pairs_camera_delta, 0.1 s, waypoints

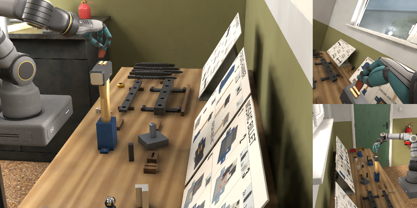R -156 -163 1247, 22 61 76, 90 -44 9, 0, tips 13 40 103, 21 38 104, 3 46 105. Camera 1396, -2 -93 -36

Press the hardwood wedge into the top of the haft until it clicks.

position x=-2 y=+1 z=-1 rotation rx=+1.8 ry=-5.7 rz=-8.9 thumb thumb_x=+2 thumb_y=+13 thumb_z=-6 index index_x=-5 index_y=-9 index_z=-5 middle middle_x=+1 middle_y=-7 middle_z=-4
